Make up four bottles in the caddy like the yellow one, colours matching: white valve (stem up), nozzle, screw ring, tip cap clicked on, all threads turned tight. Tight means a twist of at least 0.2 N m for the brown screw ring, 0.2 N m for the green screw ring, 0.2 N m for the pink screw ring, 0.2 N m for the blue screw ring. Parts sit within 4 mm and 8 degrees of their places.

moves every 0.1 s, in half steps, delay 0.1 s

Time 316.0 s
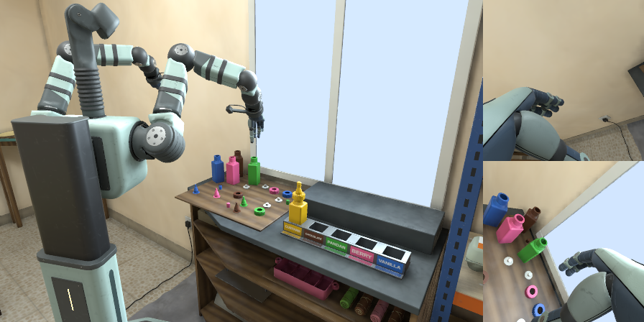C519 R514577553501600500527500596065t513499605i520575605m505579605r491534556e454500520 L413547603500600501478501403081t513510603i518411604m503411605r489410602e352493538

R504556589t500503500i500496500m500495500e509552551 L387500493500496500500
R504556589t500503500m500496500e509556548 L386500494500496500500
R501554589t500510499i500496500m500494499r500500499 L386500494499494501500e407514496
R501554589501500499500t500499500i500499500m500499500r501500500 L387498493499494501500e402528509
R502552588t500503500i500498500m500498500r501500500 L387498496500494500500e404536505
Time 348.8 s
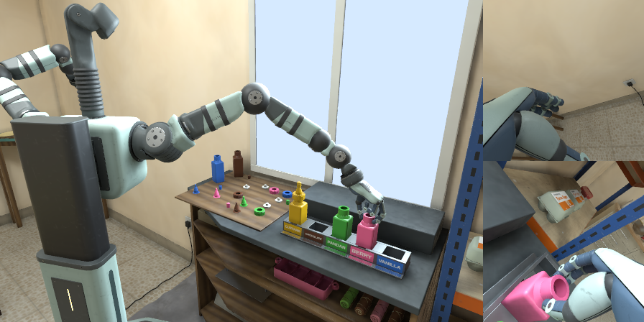C519 R593613454503600498580496440024t512519604i520557605m504555605r491536547e511528479 L337547600499600500491500400081t513510603i518411604m503411605r489410602e290511530

hold
R497500497
Rt501516496i499491497m500492497
Rt500505499i500497499m500497499
R497500500500502500500t500499500i500501500m500501500
R497500500500504500500
R499498499500504500500i500501500m500501500
R499498499500504500500t500499500i500501500m500501500
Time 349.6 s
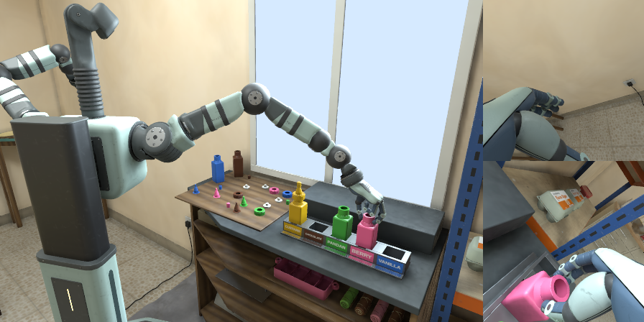C519 R593613454503600498579496439027t512517604i520558605m504557605r491536547e511528480 L337547600500600500491500400081t513510603i518411604m503411605r489410602e290511530

R499496499t500497500i500503500m500503500
R497486497500496500500t500494500i500507500m500509500r500499502
R496470501500488500500t500491500i500509500m500511500r500499504
R490448512500484500500t500494500i500508500r500498505
R480434529500484500500m501504500r500499505
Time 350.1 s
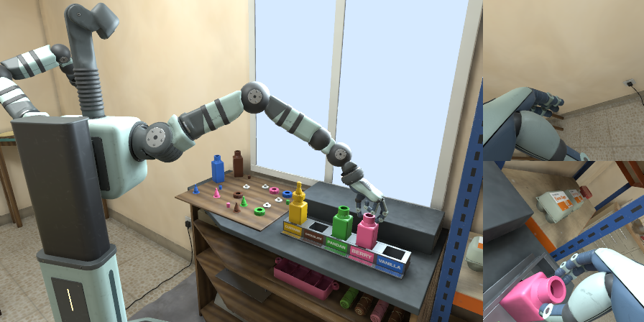C519 R593610454502600498581497441040t512512604i520565605m505565606r491535549e510526480 L337547600499600500491500400081t513510603i518411604m503411605r489410602e290511530

R464444555500484500500r500499504
R452462580500484500500
R445482594500484500500
R444496596500484500500
R444502596501484501500
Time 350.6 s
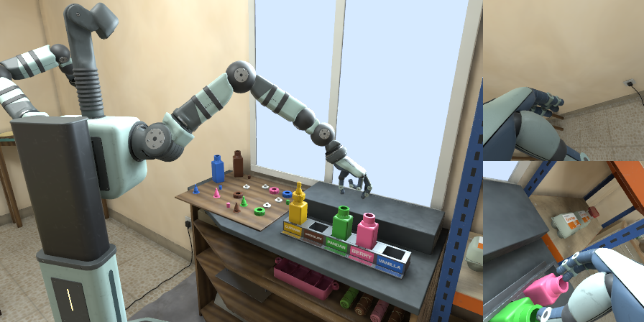C519 R582599474503600498589496455048t512509604i520569605m505569606r491533555e498510490 L337547600499600500491500400081t513510603i518411604m503411605r489410602e290511530

R444502593501484501500
R444504593500484500500
R444504596500486500500
R443504597501486501500
R444504596500484503500
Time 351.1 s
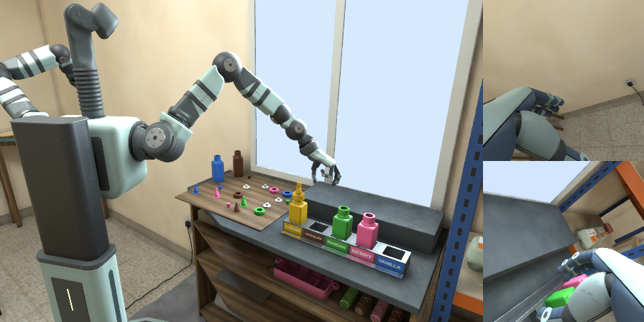C519 R567600500503600498595497469048t512509604i520569605m505569606r491533555e488505502 L337547600499600500491500400081t513510603i518411604m503411605r489410602e290511530

R445504594500484500500
R444502593500484500500
R444502593500484500500
R444504596501484501500
R444504596501484501500
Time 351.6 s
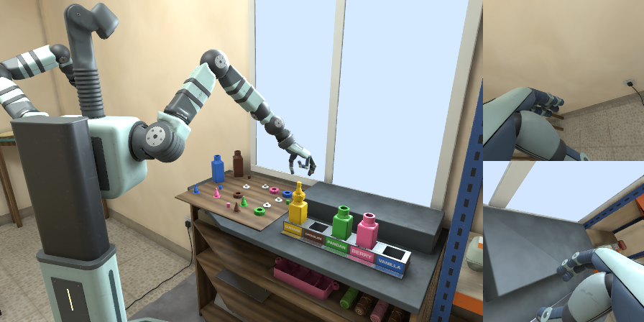C519 R552602526503600498599497484048t512509604i520569605m505569606r491533555e477504513 L337547600500600500491500400081t513510603i518411604m503411605r489410602e290511530

R445504594500484500500
R445504594500484500500
R445504594500484500500
R445502594500484500500
R445502594501484501500
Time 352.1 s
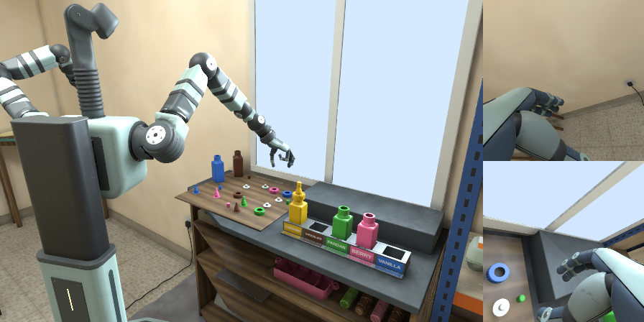C519 R537603553502600499600498499048t512509604i520569605m505569606r491533555e467507523 L336547600500600500491500400081t513510603i518411604m503411605r489410602e290511530

R445504594501484501500
R445504594500484500500
R445504594500484500500
R445504594501484501500
R445504594501484501500
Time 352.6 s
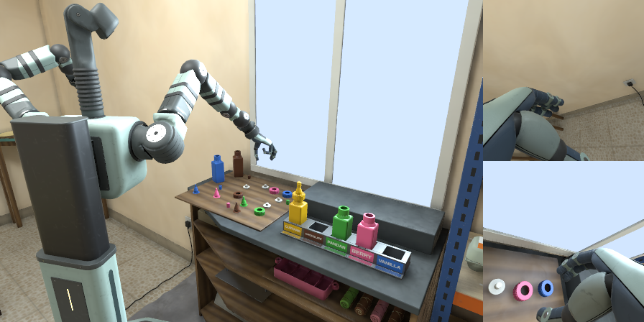C519 R522605579502600499599498513048t512509604i520569605m505569606r491533555e459514532 L336547600500600500491500400081t513510603i518411604m503411605r489410602e290511530

R447502593500484500500
R447502593500484500500
R445504594500484500500
R445504594500484500500
R446504591501484501500
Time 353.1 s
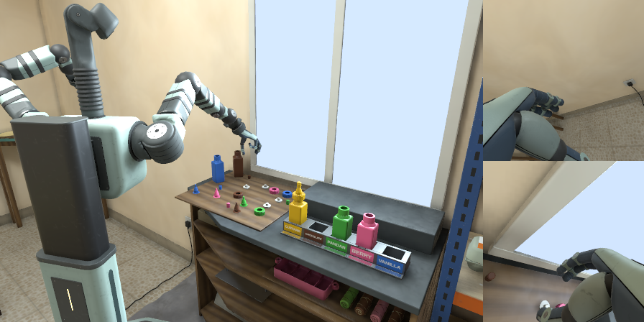C519 R507606605501600499596499528048t512509604i520569605m505569606r491533555e452526541 L336547600500600500491500400081t513510603i518411604m503411605r489410602e290511530

R452504583501484501500
R459502571501484499500
R470500553501484499500
R479500536501486501500
R491498517501490501500
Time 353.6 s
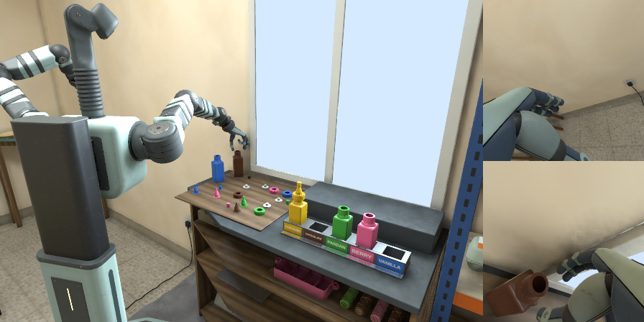C519 R496607625501600499591499541048t512509604i520569605m505569606r491533555e450541546 L336547600500600500491500400081t513510603i518411604m503411605r489410602e290511530

hold
R502498496
hold
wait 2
R503500494
hold
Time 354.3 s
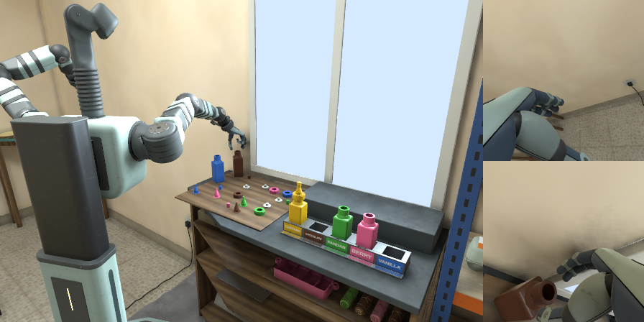C519 R495608626501600500590499544048t512509604i520569605m505569606r491533555e450541546 L336547600500600500491500400081t513510603i518411604m503411605r489410602e290511530

R503498494
hold
hold
hold
R503516497t501505501i500496500m500496500
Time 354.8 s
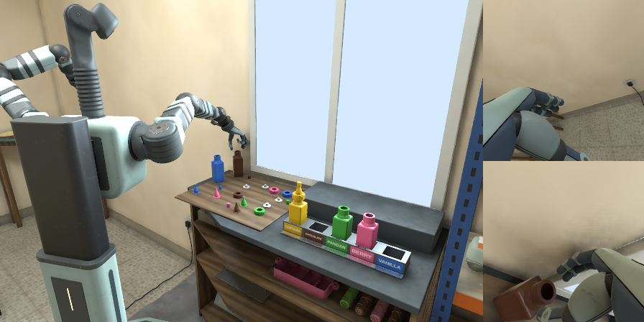C519 R495608626501600500590499544048t512509604i520569605m505569606r491533555e450541546 L336547600500600500491500400081t513510603i518411604m503411605r489410602e290511530

R503530497t501506501i500495500m500495500
R503532497i500495500m500495500
R503522497t500505500i500495500m500494500
R502512496t500504500i500495500m500495500
Rt500505500i500495500m500494500
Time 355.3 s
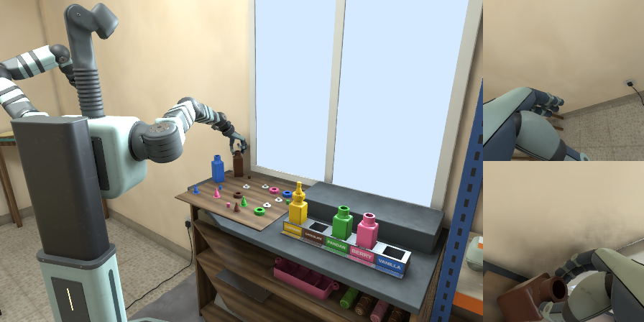C519 R496614626501600500590500544034t513515605i520563605m505562606r491533555e451545547 L336547600500600500491500400081t513510603i518411604m503411605r489410602e290511530

Rt500505500i500495500m500494500
Rt500505500i500495500m500494500
Rt500501499i500495500m500499499
Rt500507498i499498499m500497498
Rt501516496i499495498m500494497r500501498
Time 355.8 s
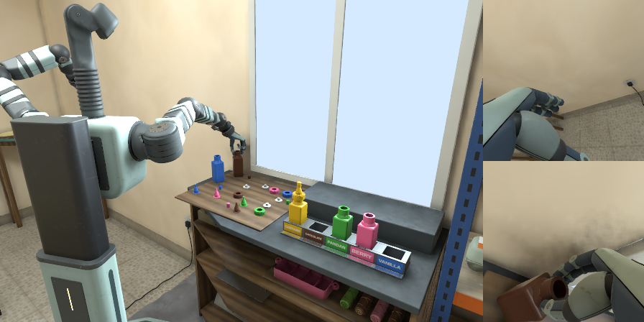C519 R496614626501600500590499544027t513518605i520557606m505557605r491533555e451545547 L336547600500600500491500400081t513510603i518411604m503411605r489410602e290511530

Rt502522494i499493498m499491497r500500497
R502496496t501517496i499494499m499492498
R502482496501506501500i499493498r500500498
R505466490501512501500t501515496r500500498
R517452468500512500500r500500498
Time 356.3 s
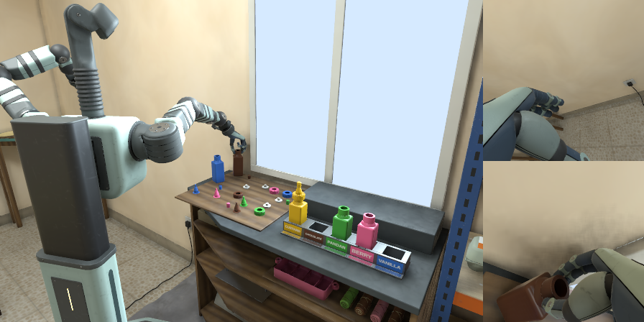C519 R496611626500600500592500540024t513520604i520558605m505557606r491534551e451543547 L336547600500600500491500400081t513510603i518411604m503411605r489410602e290511530

R533450442499512499500
R547458421500514500500r500501498
R553472410500514500500
R557480406500512500500
R557486406500512500500t501517495i499492498m500491496r500501498e514444468
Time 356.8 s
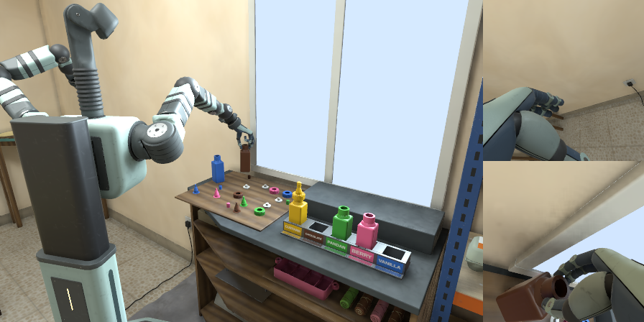C519 R508601606501600500596499529024t513520604i520558605m505557606r491535549e453522539 L336547600500600500491500400081t513510603i518411604m503411605r489410602e290511530

R556488407500512500500t501519495i498491498m500490496
R556486407500514500500t501520494i498490498m500489496
R555486406500514500500r500501499
R556488404499512501500
R557488406499512501500i499490497
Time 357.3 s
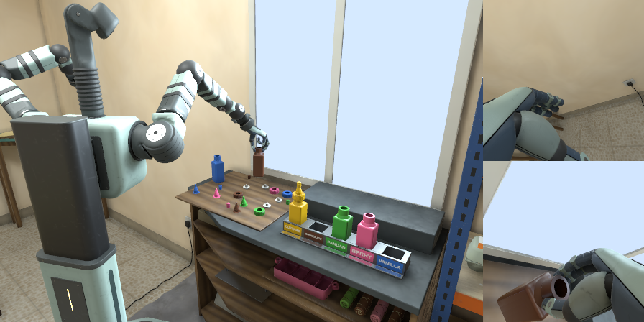C519 R523598581501600500598499518024t513520604i520558605m505557605r491536547e459510529 L336547600500600500491500400081t513510603i518411604m503411605r489410602e290511530

R557486409500512500500
R556486407499514499500
R556486407499514499500
R554486409500512500500
R554488409500512500500
